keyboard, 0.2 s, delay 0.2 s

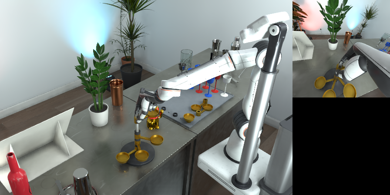R -39 872 1221, -39 92 -10, -23 1 97, 11, tips 21 43 176, 22 87 178, 9 64 89, -14 61 79, -31 59 72. Base. Camera 1115, 0 53 85, 100 0 0

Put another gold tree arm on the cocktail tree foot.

> d1 f17 x11
